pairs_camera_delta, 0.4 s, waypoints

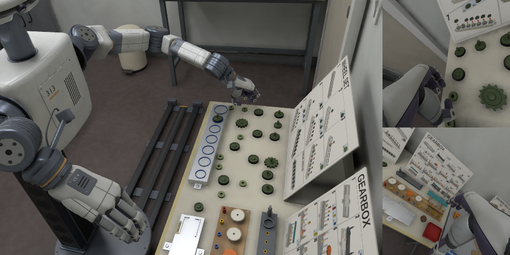R -150 170 636, 9 74 67, 96 11 -26, 96, tips 15 -12 123, 21 106 124, 4 106 125, -13 107 122, -28 104 102. L 212 -91 1337, 9 74 67, -96 23 -13, 15, tips 17 -25 106, 18 -68 107, 6 -43 74, -10 -40 66, -22 -39 59. Base. Camera 872, -9 -74 -67

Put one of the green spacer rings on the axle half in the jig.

R: position x=+0 y=+0 z=+0 | L: position x=+3 y=+22 z=+19 rotation rx=+0.0 ry=+0.2 rz=+0.0 grip=+1 thumb thumb_x=+0 thumb_y=+0 thumb_z=+0 index index_x=+0 index_y=+0 index_z=+0 middle middle_x=+0 middle_y=+0 middle_z=+0 ring ring_x=+0 ring_y=+0 ring_z=+0 little little_x=+0 little_y=+0 little_z=+0 | base forward=+0 left=+0 turn_left=+0.0
